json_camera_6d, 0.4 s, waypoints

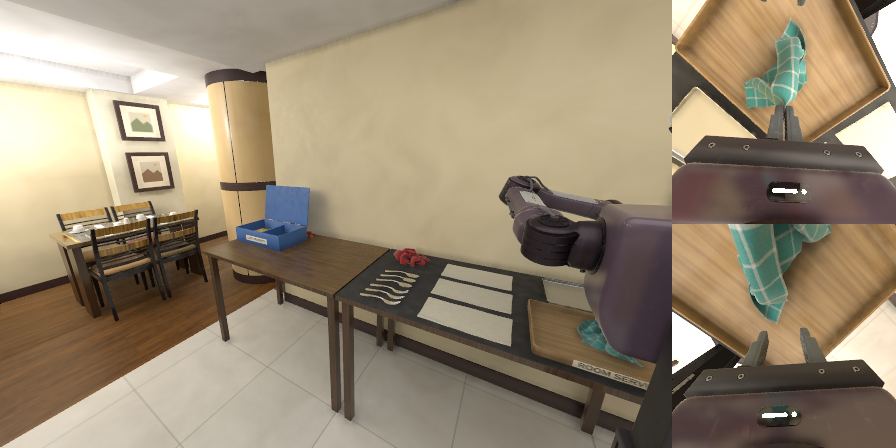R 948 346 742, -1 91 42, 98 -6 17, 45. L 903 237 875, 4 99 16, -98 7 -17, 3. Base. Camera 656, -3 -96 -26
{"right": {"position": [0.948, 0.346, 0.742], "rotation": [-0.179, -0.419, 0.890, 0.984, -0.064, 0.168], "gripper": 0.045}, "left": {"position": [0.903, 0.237, 0.875], "rotation": [0.175, 0.147, -0.974, -0.984, 0.071, -0.166], "gripper": 0.003}, "base": [0.000, 0.000, 0.000]}

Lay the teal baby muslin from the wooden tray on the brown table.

{"right": {"position": [0.923, 0.366, 0.764], "rotation": [0.103, -0.345, 0.933, 0.994, 0.002, -0.109], "gripper": 0.036}, "left": {"position": [0.908, 0.236, 0.907], "rotation": [0.113, 0.144, -0.983, -0.993, 0.059, -0.105], "gripper": 0.005}, "base": [0.000, 0.000, 0.000]}
